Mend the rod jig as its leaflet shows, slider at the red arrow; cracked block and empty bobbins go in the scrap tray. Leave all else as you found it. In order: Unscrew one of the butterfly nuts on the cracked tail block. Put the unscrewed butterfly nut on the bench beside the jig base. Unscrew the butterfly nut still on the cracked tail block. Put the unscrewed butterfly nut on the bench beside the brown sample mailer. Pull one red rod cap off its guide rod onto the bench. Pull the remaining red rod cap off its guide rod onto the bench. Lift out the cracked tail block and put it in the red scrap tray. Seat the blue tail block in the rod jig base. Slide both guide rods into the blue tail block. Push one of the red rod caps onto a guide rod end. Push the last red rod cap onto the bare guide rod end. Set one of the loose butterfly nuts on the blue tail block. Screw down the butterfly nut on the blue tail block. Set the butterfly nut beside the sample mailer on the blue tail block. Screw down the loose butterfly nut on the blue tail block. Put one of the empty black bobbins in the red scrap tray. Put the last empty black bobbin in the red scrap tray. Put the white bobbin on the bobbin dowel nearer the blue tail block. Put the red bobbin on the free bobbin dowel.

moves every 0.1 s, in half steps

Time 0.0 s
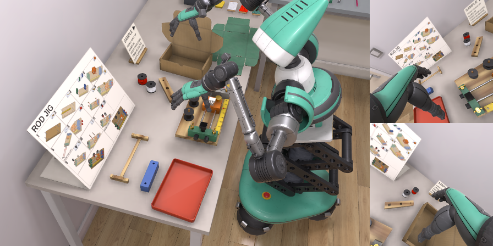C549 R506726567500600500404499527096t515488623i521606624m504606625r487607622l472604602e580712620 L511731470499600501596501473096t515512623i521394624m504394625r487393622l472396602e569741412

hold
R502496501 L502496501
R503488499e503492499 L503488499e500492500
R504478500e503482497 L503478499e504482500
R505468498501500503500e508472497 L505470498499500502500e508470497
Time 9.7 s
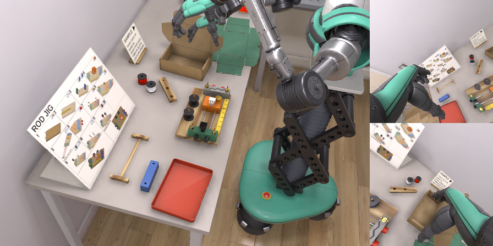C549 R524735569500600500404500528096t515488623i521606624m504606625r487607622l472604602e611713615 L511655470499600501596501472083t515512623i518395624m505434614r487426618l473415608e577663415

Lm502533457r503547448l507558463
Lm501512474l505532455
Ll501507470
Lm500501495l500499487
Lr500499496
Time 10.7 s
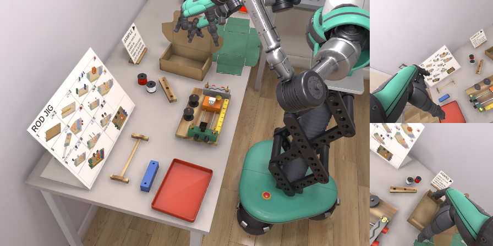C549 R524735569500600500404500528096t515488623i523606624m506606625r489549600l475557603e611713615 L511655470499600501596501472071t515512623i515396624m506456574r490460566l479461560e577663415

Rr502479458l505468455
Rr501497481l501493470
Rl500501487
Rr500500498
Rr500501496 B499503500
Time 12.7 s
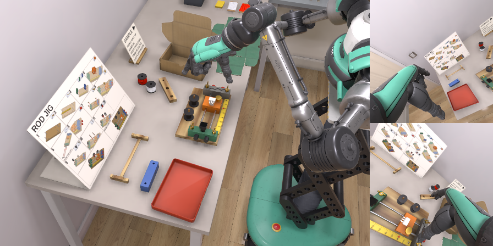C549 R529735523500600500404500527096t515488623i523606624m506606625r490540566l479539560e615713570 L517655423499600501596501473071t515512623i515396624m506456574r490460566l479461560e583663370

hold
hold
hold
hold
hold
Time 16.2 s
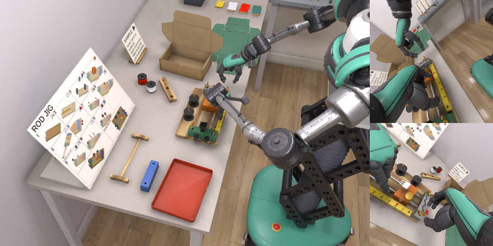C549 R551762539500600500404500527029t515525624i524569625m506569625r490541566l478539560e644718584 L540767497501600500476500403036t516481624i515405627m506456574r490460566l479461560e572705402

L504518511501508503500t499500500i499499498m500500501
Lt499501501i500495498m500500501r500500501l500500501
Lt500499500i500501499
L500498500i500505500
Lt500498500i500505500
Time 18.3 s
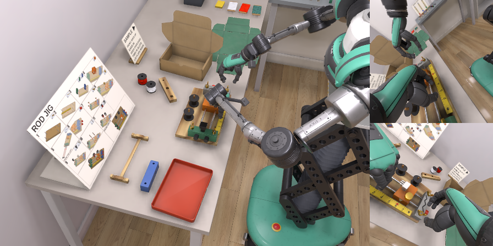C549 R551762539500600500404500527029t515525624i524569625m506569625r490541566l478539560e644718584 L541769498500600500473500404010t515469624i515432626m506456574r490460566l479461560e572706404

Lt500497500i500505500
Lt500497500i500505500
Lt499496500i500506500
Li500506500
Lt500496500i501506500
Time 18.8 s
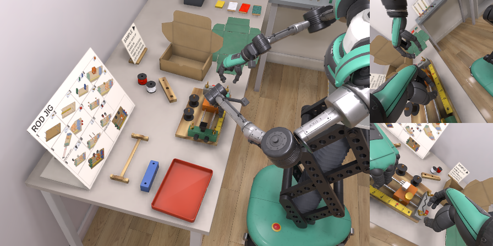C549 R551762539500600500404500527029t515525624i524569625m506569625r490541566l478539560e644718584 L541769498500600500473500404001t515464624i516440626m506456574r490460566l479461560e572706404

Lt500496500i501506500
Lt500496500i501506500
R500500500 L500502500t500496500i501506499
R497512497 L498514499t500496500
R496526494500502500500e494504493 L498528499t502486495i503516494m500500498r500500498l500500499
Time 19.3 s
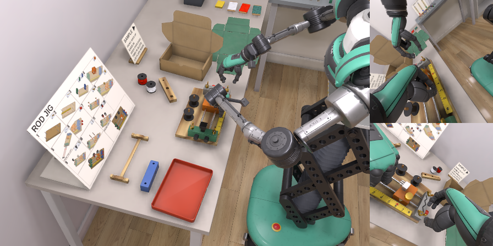C549 R551762539500600500404500527029t515525624i524569625m506569625r490541566l478539560e644718584 L541771498500600500473500404000t515460625i517448626m506456574r490460566l479461560e572707404

R496536494 L498538499t502481492i503520491m500500497r500500497l501500497
R497538497 L496540498t501491496i501511496m500500497l501499497
R499532497 L498534499t500498499i498504499m500500497r500500497l501499497
R501522498 L500522500i499503499m500500497r500500497l500500498
R502516501 L500516500t501497499m500500497r500500497l500500498
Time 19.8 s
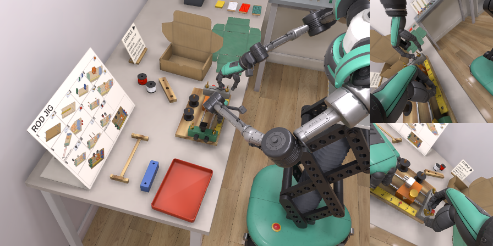C549 R550771538500600500404500528029t515525624i524569625m506569625r490541566l478539560e644720582 L540780498500600500473500404000t514459624i517449626m506456570r490460562l479460556e573710407

R502514501 L500516500r500499498
R500510500
hold
hold
hold
Li500504499
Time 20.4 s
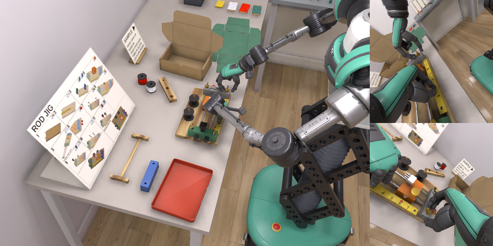C549 R551773538500600500404500528029t515525624i524569625m506569625r490541566l478539560e644721581 L540781498500600500473500404000t514460624i517449626m506456568r491459560l479460555e573711407

Lt501495499
R497500501
Li500505499
Lr499500501
hold
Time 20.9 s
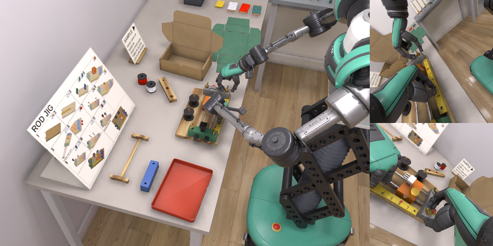C549 R550773538500600500404500528029t515525624i524569625m506569625r490541566l478539560e644721581 L540781498499600500473500404000t514460624i517449625m506456568r490459560l479460555e573711407

hold
R500504500
R500506500
hold
R497502501
hold
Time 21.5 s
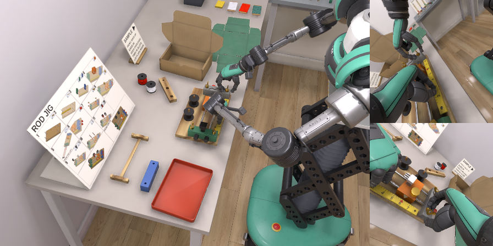C549 R550774538500600500404500528029t515525624i523568625m506569625r490541566l478539560e644721581 L540781498499600500473500404000t514460624i517449625m506456568r490459561l479460555e573711407

hold
R500504500
R500508500
hold
hold
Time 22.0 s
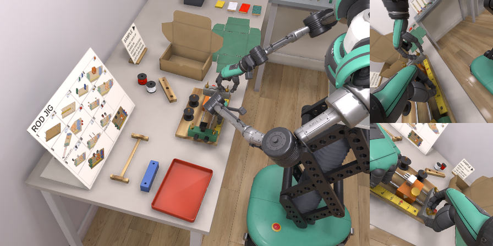C549 R550774538499600500404499528029t515525624i523568625m506569625r490541566l478539560e644721581 L540781498499600500473500404000t514460624i517449625m506456568r490459561l479460555e573711407

hold
Ri501502501
hold
hold
Ri501503501
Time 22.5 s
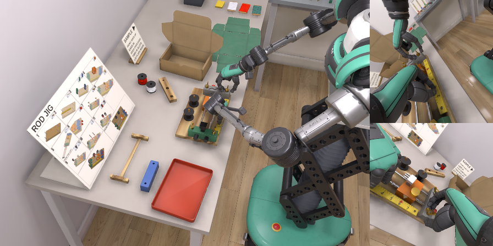C549 R550774538499600500404499528029t515525624i524567625m506569625r490541566l478539560e644721581 L540781498499600500473500404000t514460624i517449625m506456568r490459561l479460555e573711407

Rt500502500i500500501m500499500
R499502502t500505500i500496500m500495500
R498498504t500505500i500495500
R498496504t500505500i500493500m500495500
Rt500504500i500499500m500495500
Rt500504500i500502500m500495500
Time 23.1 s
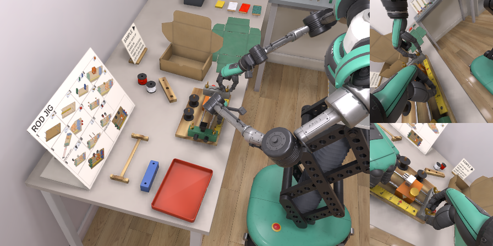C549 R550774538500600500404500528017t515530624i524562626m506563625r490541566l478539560e644721582 L540781498500600500473500404000t514460624i517449625m506456568r490459561l479460555e573711407

Rt500504500m500495500
Rt500503500m500495500
R497500501500498500500t500499500m500495500
R497500501500482500500t500503499i500498499m500499499
R499500502500460500500t500510497i499495499m500498498r500500498l501500499
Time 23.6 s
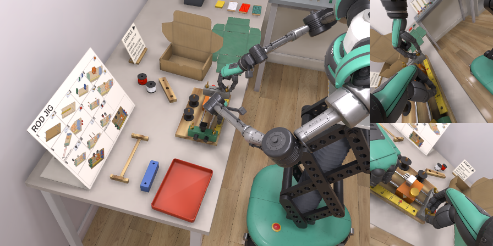C549 R550773538500600500403500526014t515532625i524564626m506557626r490541566l478539560e644720583 L540781498499600500473500404000t514460624i517449625m506456568r490459561l479460555e573711407

R499500502498446499500t501517495i499493498m500496497r500500497l501500497
R497500501498444499500t501517494i499493498m500494497
R497500501500444500500r500500497l501500497
R497500501498444499500t500514495r500500497
R496500500498444499500r500500497l500500498
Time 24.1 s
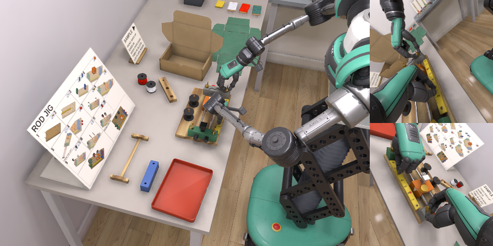C549 R551774539500600501403501477007t517536624i523560624m506557624r490540562l479539556e644711590 L540781498499600500473500404000t514460624i517449625m506456568r490459561l479460555e573711407

R496500500498446499500t499513496r500500497l500500498
R496500500497462501500l500500498
Rr500501497l500501498e490488507
hold
Rt498514495l500501498
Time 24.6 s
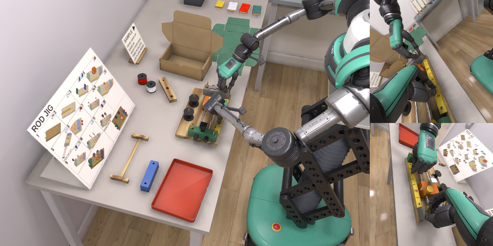C549 R550774539500600500415500447007t517536624i523560624m506556624r490541558l479540553e641706593 L540781498499600500473500404000t514460624i517449625m506456568r490459561l479460555e573711407

R498500499r499501498
hold
hold
Rt497514495r500501499l500501499
R498500499
hold
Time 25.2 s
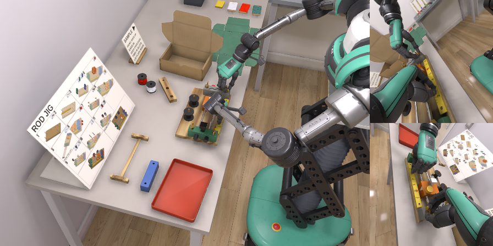C549 R550774539500600500415500447007t517536624i523560624m506556624r490542556l478541551e641706593 L540781498499600500473500404000t514460624i517449625m506456568r490459561l479460555e573711407

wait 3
Rt498507498i500497499m500497499
Rt500501500i500499500m500499500
Rt500499500i500501500m500501500
Rt500499500i500502500m500502500
Rt499499500i500503500m500503500
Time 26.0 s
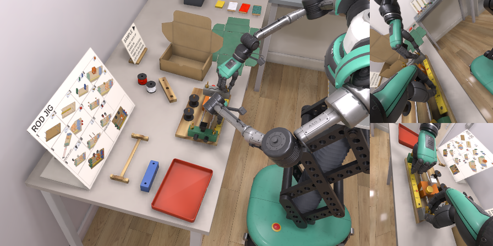C549 R550773539500600500415500448011t517534625i523560624m506558625r490543556l478542551e641706593 L540781498499600500473500404000t514460624i517449625m506456568r490459561l479460555e573711407

Rt499498500i500503500m500503500
Rt499491499i500508500m500509500r500498502l500499501
Rm500509500r500498506l501498505
Rt499494500i500504501r500499505l500499504
Rr500500503l501499506
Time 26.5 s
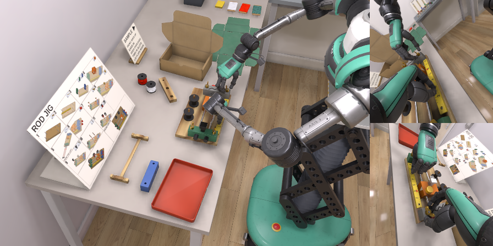C549 R550774538500600500415500448028t516525624i523569625m506568625r490541560l478540554e641706593 L540781498499600500473500404000t514460624i517449625m506456568r490459561l479460555e573711407

R495498502r500500502
R483494504r500500502l501499504
R472492505500502500500r500500502l500500502
R465494504500510500500r500500502
R466498498500516500500r500500502
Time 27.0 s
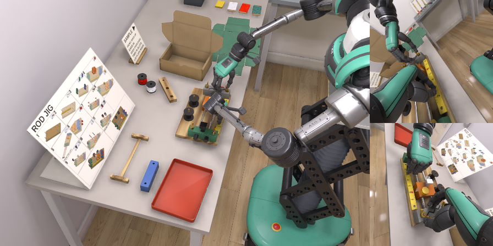C549 R545772539500600500413500450031t516523625i523568625m506568625r490541564l478539559e638707592 L540781498499600500473500404000t514460624i517449625m506456568r490459561l479460555e573711407

R468500488502516501500r500500502
R477500477502516501500t499503499
R493500471500518500500t500504499r500500501
R508500471500518500500t501505499
R522500479500516500500
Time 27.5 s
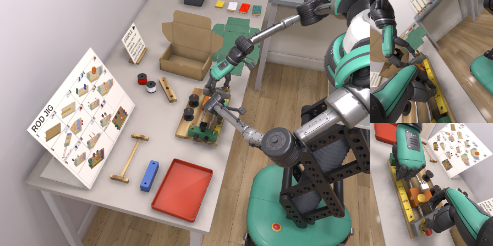C549 R542772534500600500406500465029t512524624i523568625m506568625r490541566l478539559e635711587 L540781498500600500473500404000t515460624i517449625m506456568r490459561l479460555e573711407

R531500489500516500500t503503500
R534502506500518500500t503500501
R528502521500518500500t503497501
R516502533500518500500t502495501
R501502538500518500500t500494501
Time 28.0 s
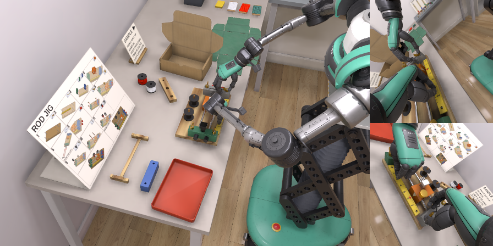C549 R548772537500600500402500480024t518529624i523568625m506569625r490541566l478539559e642712589 L540781498499600500473500404000t514460624i517449625m506456568r490459561l479460555e573711407

R486502533501516498500t498494501
R473500527501516498500t495495501
R466498513502516501500
R467500496502516501500t495501500
R473500482500518500500t497503499
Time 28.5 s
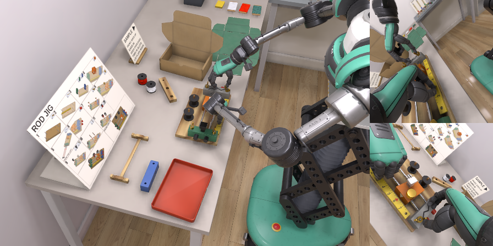C549 R542772541500600500400500496034t514519625i523568625m506569625r490541566l478539559e639714587 L540781498499600500473500404000t514460624i517449625m506456568r490459561l479460555e573711407

R483500473499518502500t498505499
R500498470499516502500t501506499
R517500470500516500500t504505500
R529500480500518500500t506504500
R534500493500518500500t507501500e516504503
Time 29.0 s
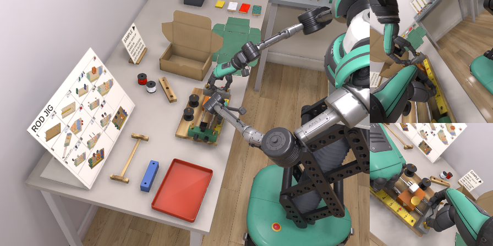C549 R543772536500600500401500512025t511529624i523568625m506569625r490541566l478539559e638718582 L540781498500600500473500404000t515460624i517449625m506456568r490459561l479460555e573711407

R535502511501516498500t506497501
R524502526501516498500
R511502535500518500500t500495501
R495502537500514500500t498495501
R480502531t495496500
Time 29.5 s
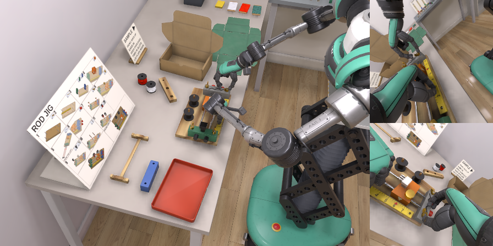C549 R548772541500600500404500526028t521526624i523568625m506569625r490541566l478539559e642718584 L540781498499600500473500404000t514460624i517449625m506456568r490459561l479460555e573711407

R470500519t494499500
R464500502500500500500t494502499
R469500486t496505499
R479500473t499506499
R490498467t502506499
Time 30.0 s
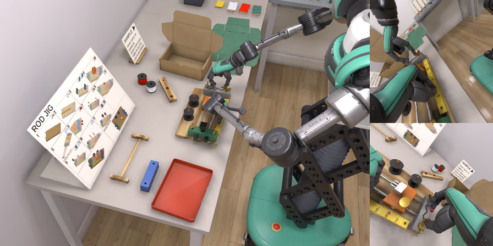C549 R541772541500600500404500528032t509522624i523568625m506569625r490541566l478539559e637719581 L540781498499600500473500404000t514460624i517449625m506456568r490459561l479460555e573711407

R506498466t505505500
R521500472t506504500
R533502484t506501501
R535502500t505497501
R530502517t503495501
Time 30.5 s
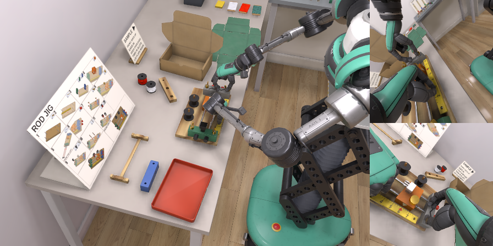C549 R546772536500600500404500528023t517530624i523568625m506569625r490541566l478539559e640720581 L540781498500600500473500404000t514460624i517449625m506456568r490459561l479460555e573711407

R516502529t500494501
R500502535t498495501
R486500531t497497500e498486514
R473498521
R466500507t498500500
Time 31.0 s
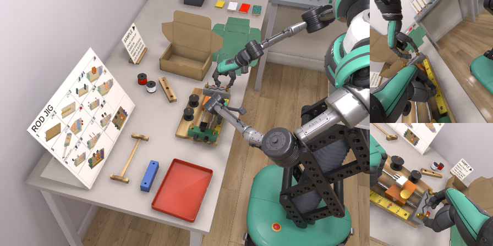C549 R547772543500600500404500528030t516524625i523568625m506569625r490541566l478539559e641717584 L540781498499600500473500404000t514460624i517449625m506456568r490459561l479460555e573711407

R466500492t499501500
R475500478
R487498470
R502500470
R517500472
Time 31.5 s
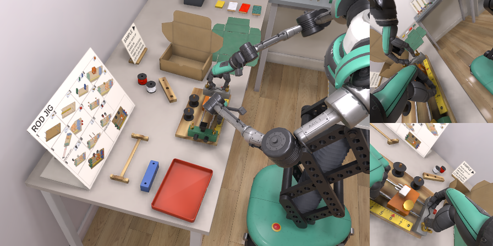C549 R541772538500600500404500528029t515525624i523568625m506569625r490541566l478539559e636720580 L540781498499600500473500404000t514460624i517449625m506456568r490459561l479460555e573711407

R528500482
R530500496
R527500512
R522500525
R512500527
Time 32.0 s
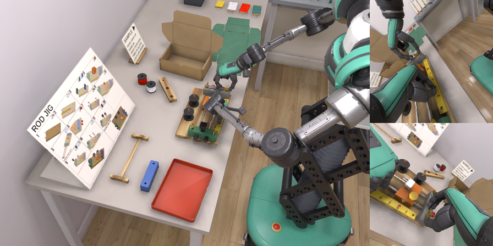C549 R548772539500600500404500528029t515525624i523568625m506569625r490541566l478539559e642719582 L540781498499600500473500404000t514460624i517449625m506456568r490459561l479460555e573711407

R503502519
R497500512
R495500511
R496500509
R498500505
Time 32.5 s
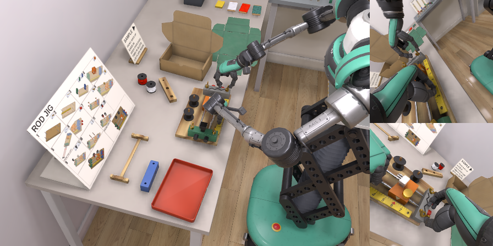C549 R548772542500600500404500527029t515525624i523568625m506569625r490541566l478539559e643718584 L540781498499600500473500404000t514460624i517449625m506456568r490459561l479460555e573711407

hold
hold
R505506485
R513510471
R510508478
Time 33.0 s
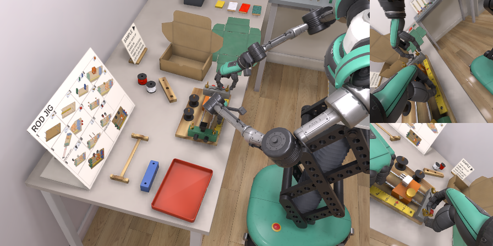C549 R550773539500600500404500528029t515525624i523568625m506569625r490541566l478539559e643719583 L540781498499600500473500404000t514460624i517449625m506456568r490459561l479460555e573711407

hold
hold
R500500500
Rt500503500i500497500m500498500
Rt500505500i500495500m500496500
Rt500505500i500495500
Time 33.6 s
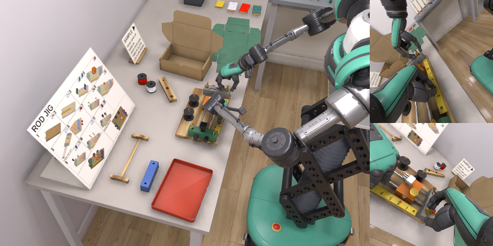C549 R550773538500600500404500528024t515527624i523566625m506567625r490541566l478539559e643720583 L540781498499600500473500404000t514460624i517449625m506456568r490459561l479460555e573711407

Rt500505500i500495500m500496500
Rt500504500i500495500m500496501
Rt500504500i500495500m500496501
Rt500504500i500495500m500495500
Rt499500500i500495500m500494500
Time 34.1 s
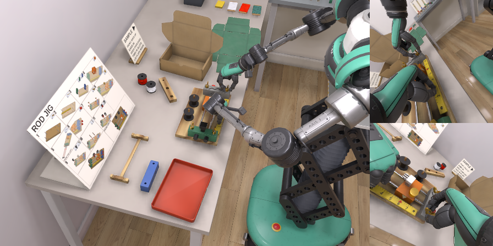C549 R550773538500600500404500528012t515533625i524559626m506560626r490541566l478539559e643720583 L540781498499600500473500404000t514460624i517449625m506456568r490459561l479460555e573711407

Ri500498500m500494500
Rm500497500
Rt501508498i499497499m500499499
Rt501514496i499494498m500497497r500500497l500500497
Rl501500497
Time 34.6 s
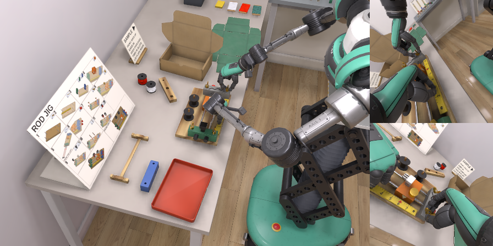C549 R550773538500600500404500528009t515534624i524557626m506557626r490541565l478539559e643720583 L540781498499600500473500404000t514460624i517449625m506456568r490459561l479460555e573711407

Ri499494498m500495498r500500497
Rt501510497r500500497l501501498
Rl501501498
Rr500500497l500500498
Rr500500497l500500498
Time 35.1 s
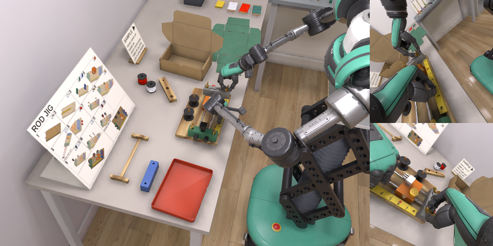C549 R550773538500600500404500528008t515534624i524557626m507557625r490541560l479540555e643720583 L540781498499600500473500404000t514460624i517449625m506456568r490459561l479460555e573711407

hold
Rr500501497l500501498
hold
R497498501
R497496501r499501499l500501499
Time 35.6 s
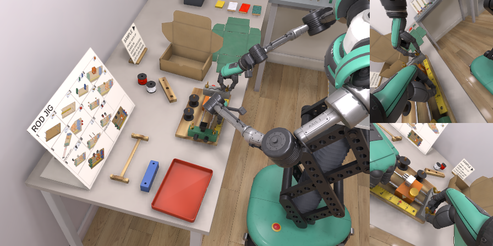C549 R550773538500600500404500528008t515534624i524557626m507557625r490541557l479541552e643720583 L540781498499600500473500404000t514460624i517449625m506456568r490459561l479460555e573711407

R497492501e496492505
R500488500
R500488500
R500492500
R497494501
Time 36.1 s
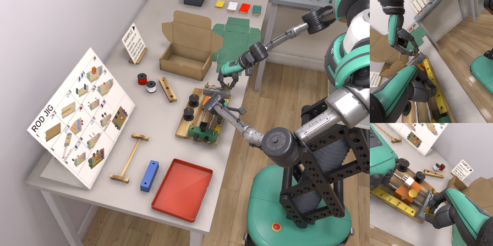C549 R550770538500600500404500528008t515534624i524557626m507557625r490542556l478542551e643718584 L540781498499600500473500404000t514460624i517449625m506456568r490459561l479460555e573711407

hold
R500500500
hold
hold
hold
R505490504
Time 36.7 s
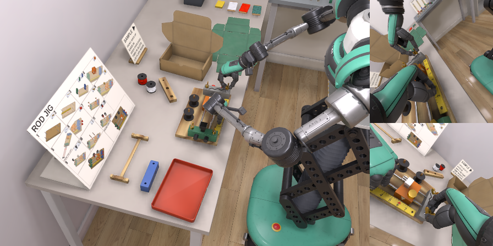C549 R550770538500600500404500528008t515534624i524557626m507557625r490542556l478542551e643718584 L540781498499600500473500404000t514460624i517449625m506456568r490459561l479460555e573711407

R514480513
R535488529
R552506540
R547544538
R532578527
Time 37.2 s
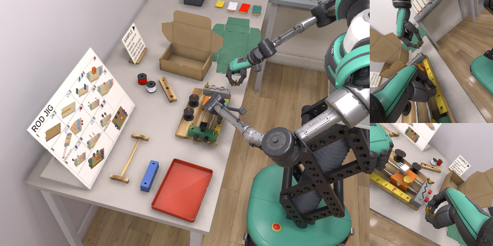C549 R560774546500600500404500528008t515534624i524557626m507557625r490542556l478542551e652714590 L540781498499600500473500404000t514460624i517449625m506456568r490459561l479460555e573711407

R521582516
R513566510
R507544505t501512496i498493497m499495497r500501499
R501526503t501510498i499494498m499496498e497504497
R500512500
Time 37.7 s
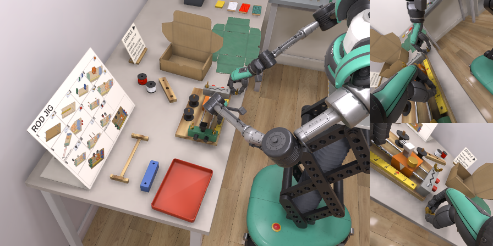C549 R563788548500600500404500528008t516534625i524557626m506556625r490543556l478542551e655716588 L540781498499600500473500404000t514460624i517449625m506456568r490459561l479460555e573711407

Rt501510497
hold
hold
Rt500508498i499495498m500497498
Rt500503500i500498500m500499500
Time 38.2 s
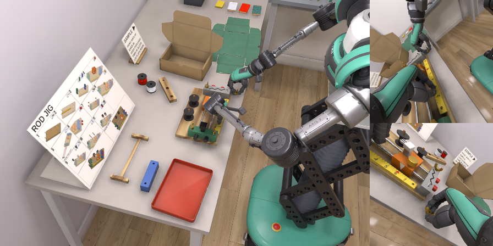C549 R563788548500600500404500528008t515534625i524557626m506557625r490543556l478542551e655716588 L540781498499600500473500404000t514460624i517449625m506456568r490459561l479460555e573711407

Rt500499500i500501500m500501500
Rt500499500i500502500m500501500
Rt500498500i500502500m500502500
Rt500498500i500503500m500502500
Rt500495500i500507500m500506500r500499501l500499501
